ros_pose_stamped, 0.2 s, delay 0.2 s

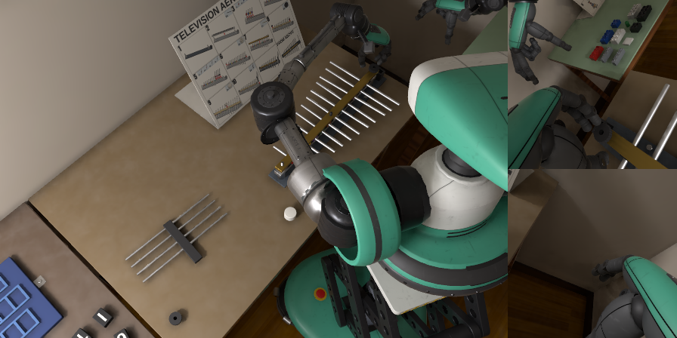R 587 -350 937, 8 3 -100, 95 29 9, 96, tips 15 -12 123, 23 106 124, 6 106 125, -10 40 66, -22 39 60. L 537 -119 924, 0 -4 -100, 0 100 -4, 33, tips 15 -23 124, 24 -71 125, 6 -71 125, -10 -40 66, -22 -39 60. Base. Camera -168 480 1835, 46 -16 -87, -32 -95 0
right_pose: {position: {x: 0.5871, y: -0.3501, z: 0.9366}, orientation: {x: 0.593, y: 0.804, z: 0.035, w: 0.024}}
right_gripper: {position: 0.0960}
right_thumb: {thumb_x: 0.0153, thumb_y: -0.0119, thumb_z: 0.1231}
right_index: {index_x: 0.0233, index_y: 0.1055, index_z: 0.1242}
right_middle: {middle_x: 0.0063, middle_y: 0.1063, middle_z: 0.1254}
right_ring: {ring_x: -0.0100, ring_y: 0.0400, ring_z: 0.0657}
right_little: {little_x: -0.0217, little_y: 0.0392, little_z: 0.0599}
left_pose: {position: {x: 0.5372, y: -0.1192, z: 0.9236}, orientation: {x: -0.001, y: 1.000, z: -0.020, w: 0.001}}
left_gripper: {position: 0.0331}
left_thumb: {thumb_x: 0.0146, thumb_y: -0.0230, thumb_z: 0.1242}
left_index: {index_x: 0.0239, index_y: -0.0710, index_z: 0.1250}
left_middle: {middle_x: 0.0062, middle_y: -0.0713, middle_z: 0.1251}
left_ring: {ring_x: -0.0100, ring_y: -0.0399, ring_z: 0.0660}
left_little: {little_x: -0.0217, little_y: -0.0393, little_z: 0.0595}
base: {forward: 0.0000, left: 0.0000, turn_left: 0.000}

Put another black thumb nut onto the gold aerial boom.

right_pose: {position: {x: 0.5871, y: -0.3495, z: 0.9368}, orientation: {x: 0.593, y: 0.804, z: 0.035, w: 0.024}}
right_thumb: {thumb_x: 0.0159, thumb_y: -0.0120, thumb_z: 0.1231}
right_index: {index_x: 0.0225, index_y: 0.1049, index_z: 0.1242}
right_middle: {middle_x: 0.0064, middle_y: 0.1058, middle_z: 0.1250}
right_ring: {ring_x: -0.0100, ring_y: 0.0400, ring_z: 0.0658}
right_little: {little_x: -0.0215, little_y: 0.0392, little_z: 0.0599}
left_pose: {position: {x: 0.5277, y: -0.0048, z: 0.9325}, orientation: {x: -0.001, y: 1.000, z: -0.020, w: -0.001}}
left_gripper: {position: 0.0341}
left_thumb: {thumb_x: 0.0147, thumb_y: -0.0228, thumb_z: 0.1242}
left_index: {index_x: 0.0239, index_y: -0.0704, index_z: 0.1250}
left_middle: {middle_x: 0.0063, middle_y: -0.0715, middle_z: 0.1251}
left_ring: {ring_x: -0.0100, ring_y: -0.0399, ring_z: 0.0661}
left_little: {little_x: -0.0215, little_y: -0.0391, little_z: 0.0590}
